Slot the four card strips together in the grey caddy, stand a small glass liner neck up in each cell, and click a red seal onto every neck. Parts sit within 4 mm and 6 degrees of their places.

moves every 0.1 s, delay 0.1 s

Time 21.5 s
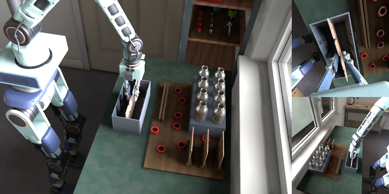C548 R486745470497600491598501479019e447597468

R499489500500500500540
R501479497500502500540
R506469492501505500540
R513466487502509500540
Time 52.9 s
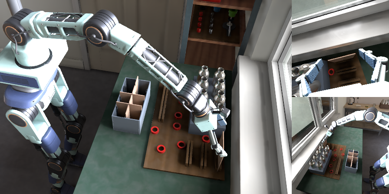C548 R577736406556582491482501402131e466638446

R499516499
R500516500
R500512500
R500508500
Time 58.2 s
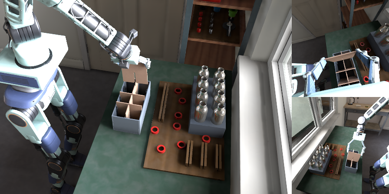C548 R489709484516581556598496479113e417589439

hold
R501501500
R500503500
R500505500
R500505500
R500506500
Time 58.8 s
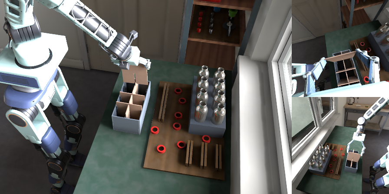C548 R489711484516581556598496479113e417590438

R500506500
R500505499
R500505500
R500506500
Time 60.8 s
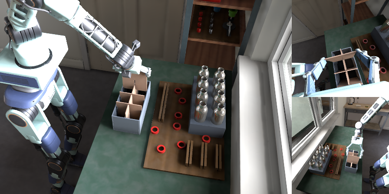C548 R489721484512581557598500480113e425597434

R502505500
R501504500
hold
hold
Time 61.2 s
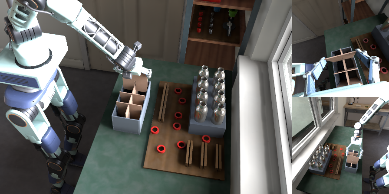C548 R490722484511581557598501480113e427598433

hold
R500507500
R500514500
R501522500
R501528500
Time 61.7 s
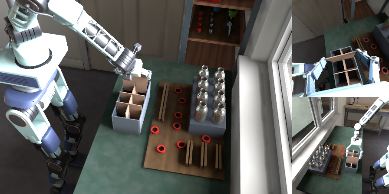C548 R490726484511581558598501480113e430602431

R501531500
R500530500
R500525500
R500521500
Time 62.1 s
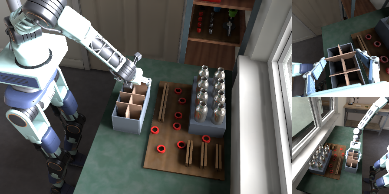C548 R490738484511581558598501480113e435611426

R500516500
R500511500
R501507500
R501506500
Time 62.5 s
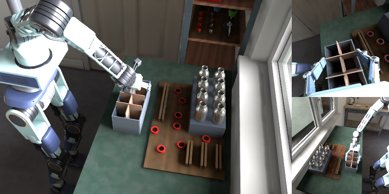C548 R490743484511581558598501480113e437614424

hold
hold
R500503500
R500501500499500500511
R500500500
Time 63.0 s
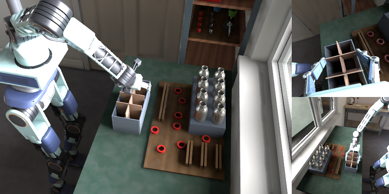C548 R490743484511581558598501480113e437614424

hold
hold
R500498500
R500492500
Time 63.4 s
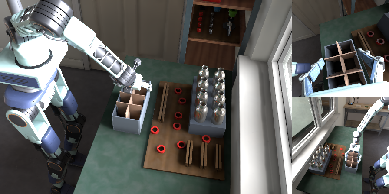C548 R490743484511581557598501480124e437613425

R500483500500501500460
R501471499500501500460
R503462498500501500460
R512458494498504501460
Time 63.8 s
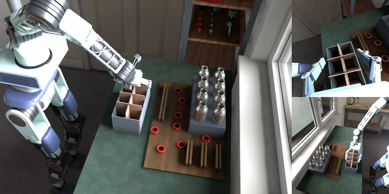C548 R490736484512581557598501479112e433608427

R521459490497508501460
R531466485495512502460
R536475482494515502500
R540482480494516502500
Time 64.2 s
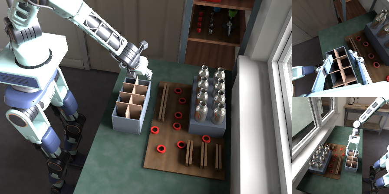C548 R498719479516585551595501468056e427595438

R540488479494516503500
R540492479494516504500
R540495480494516503500
R539497480494516503500
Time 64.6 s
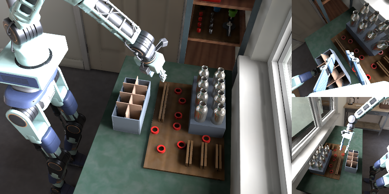C548 R516713470523590538584502446045e433593447

R539498479494517504500
R539499479494517505500
R539500479495516505500
R540500480495516505500
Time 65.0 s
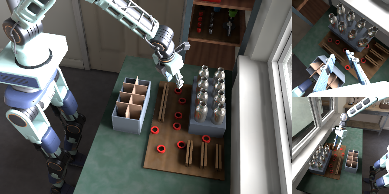C548 R533712461524594524568502426045e444598454

R540500479495517505500
R539503480496516505500
R536506481496515505500
R529511485497512504500
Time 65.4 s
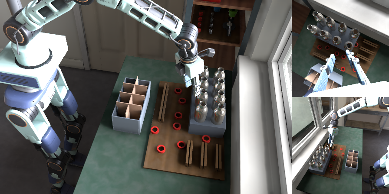C548 R550713452519597513548502412045e457611459

R522513489498509502500
R513512493499505501500
R506510496499502500500
R502507499499501499500
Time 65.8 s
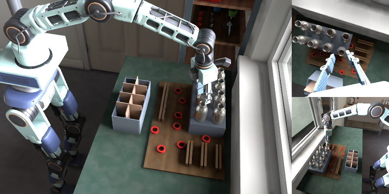C548 R560718447515599508535502406045e467626461

R500503500
R500501500
hold
hold
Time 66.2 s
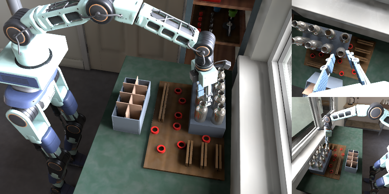C548 R561720446516599507534501406045e467627461

hold
R500506500
R501512500
R501517500
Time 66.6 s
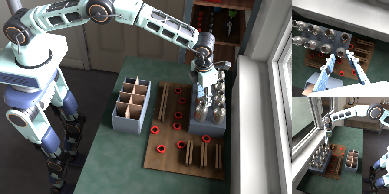C548 R560722446516599507534501406045e467627461

R501517500
R499513500
R500508500
hold
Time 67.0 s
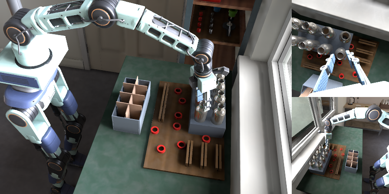C548 R561728446516599507534501406045e469631461

R500502500
R500500500500500500476
hold
hold
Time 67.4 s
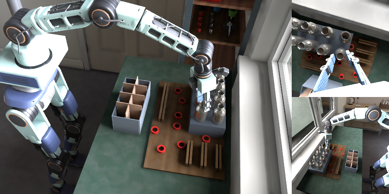C548 R561729446516599507534501406036e469631461

hold
hold
hold
hold
R500500500500500500490
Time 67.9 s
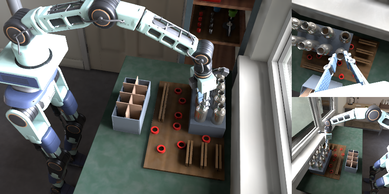C548 R561729446516599507534501406028e469631461

hold
hold
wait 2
R500491500
R500480500
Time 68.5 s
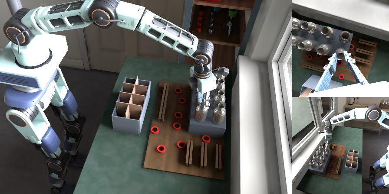C548 R561728446515599507534501406028e469630461

R500467500
R499457500
R498449500
R495447501
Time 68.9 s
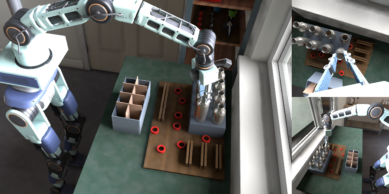C548 R561713446516599507534501406028e465623461

R484451501
R471458501e474457506
R459467501e465451508
R452477502
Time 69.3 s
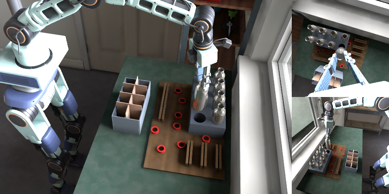C548 R554694447516598507534501406028e458611463

R448486502
R446492502
R445497502
R445500502
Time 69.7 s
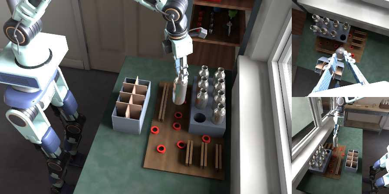C548 R529687448517598506534500406028e435588467

R445502502
R446502502
R445502502
R445503502
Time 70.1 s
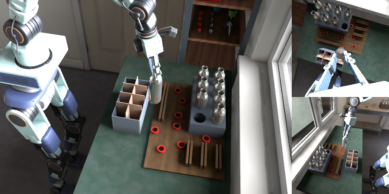C548 R508687449517598506534500406028e421580470

R445504502
R449505502
R459508502
R469512501
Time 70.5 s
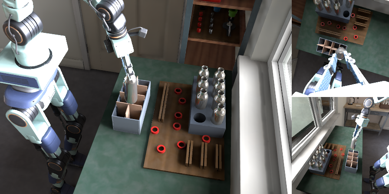C548 R484689450517598506534500406028e403574475

R481513500
R491510500
R497507500
R499505500
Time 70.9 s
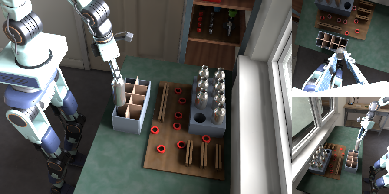C548 R474694450516599506534501406028e399574476

hold
hold
hold
R500505500
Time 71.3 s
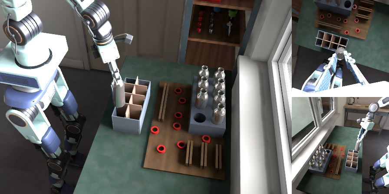C548 R474695450516599506534501406028e399574476

R500511500
R500515500
R500517500
R500518500
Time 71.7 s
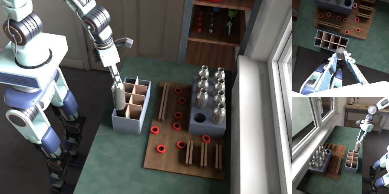C548 R474700450516599506534501406028e402574475

R501517500
R503517502
R504516503
R503516503
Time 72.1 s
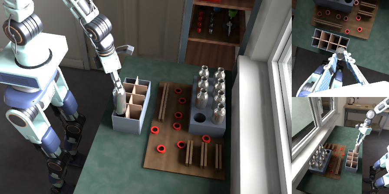C548 R475708451515599506534501406028e407576472

R501516501
R499521499
R497525498
R498527499
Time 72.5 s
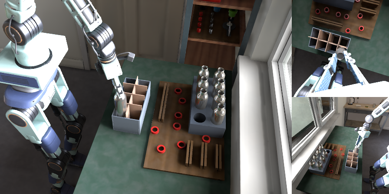C548 R475718451516599506534501406028e416579468

R499526500
R500521500
R500515500
R500509500
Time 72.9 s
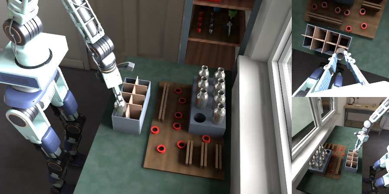C548 R475728451516599506534501406028e423582463

R500506500
hold
hold
R500501500500500500513
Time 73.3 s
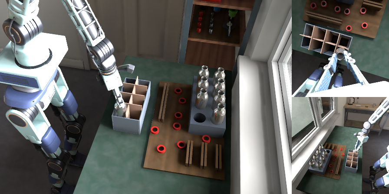C548 R475729451516599506534501406028e424583462

hold
hold
hold
R500498500500500500504
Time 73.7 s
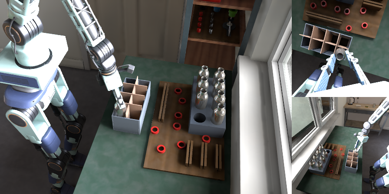C548 R475729451516599506534501406041e424583462

R503491501
R508482502500501500500
R520476503500502500500
R532477505500503500500
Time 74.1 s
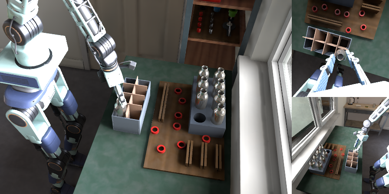C548 R479723451516599506533501406045e422581466

R545481507500504500500
R551487509500504500500
R554493509500504500500
R554496509500504500500
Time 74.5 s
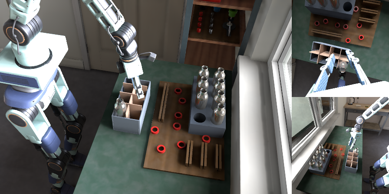C548 R497717454516599505528501404045e427583470

R554497509500505499500
R555497509500505499500
R553498509500504499500
R554498509500504499500
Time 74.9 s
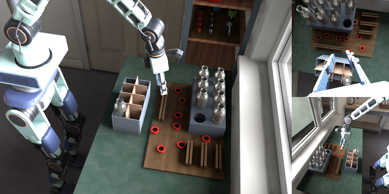C548 R521715458515599504521501402045e441591472

R554497509500505499500
R554497509500505499500e531531510
R554499509500504499500
R552500509500504498500
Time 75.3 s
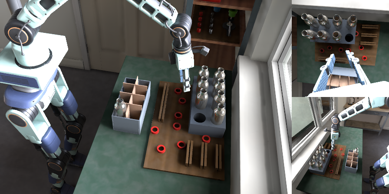C548 R548715463515599503513501401045e459608476

R544504506500504498500
R533508505
R521510503500501499500
R510509501500501499500
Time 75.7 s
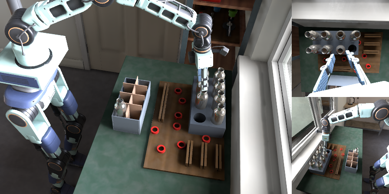C548 R562717465515599503510501400045e467621477

R504507500
R502504500
hold
hold
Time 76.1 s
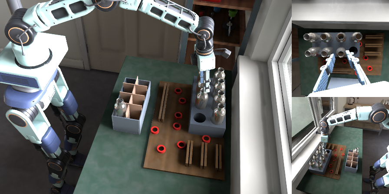C548 R564720465516599503509501400045e469626477

hold
R500506500
R500513499
R500517499
R500517500
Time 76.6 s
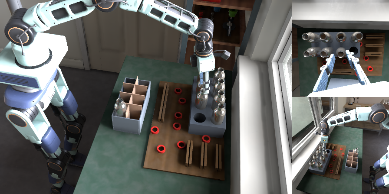C548 R564723465516599503509501400045e470627476

R500513500
R500509500
hold
hold
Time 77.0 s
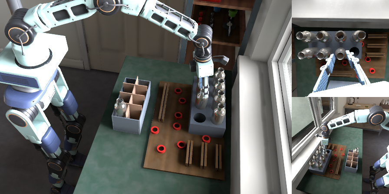C548 R564729465516599503509501400045e471629476

hold
R500500500500500500476
hold
hold
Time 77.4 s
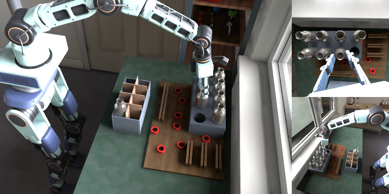C548 R564729465516599503509501400037e471629476

hold
hold
hold
R500500500500500500492
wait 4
R500491500
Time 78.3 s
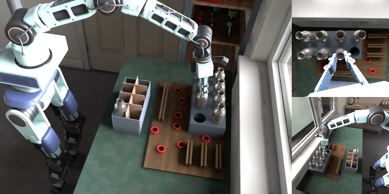C548 R564729465516599503509501400027e471629476

R500480500
R500466500
R500456500
R498449500
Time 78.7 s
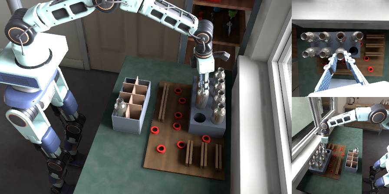C548 R564718465516599503509501400027e468623476

R495448500
R483451499
R470458499501500500500
R458468499
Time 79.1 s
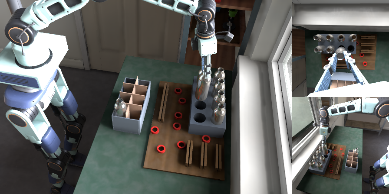C548 R560699464516599503509501400027e463614477

R451478498502500500500
R448487498
R446492498502500501500
R445497498502500501500
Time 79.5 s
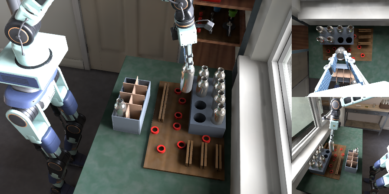C548 R540688464518598505509503400027e445594477

R445500498502500501500
R445502498502500501500
R445503498502500501500
R445503498502500501500
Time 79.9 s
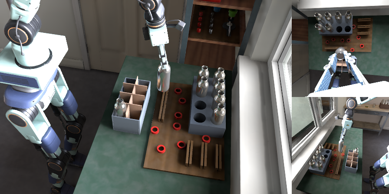C548 R513688463519598508509506401027e420579477

R446503498502500501500
R447504498502500501500
R449505498502500501500
R457509498
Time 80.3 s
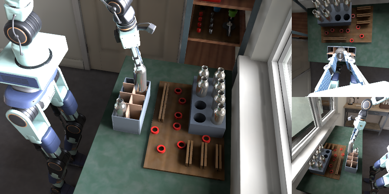C548 R489689462519598510509509401027e402574478

R467512499501500501500
R481512499
R492510499
R497507500
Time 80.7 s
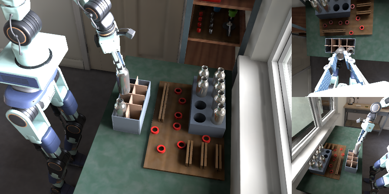C548 R476694462519597512509510401027e397573479

R499505500
hold
hold
hold
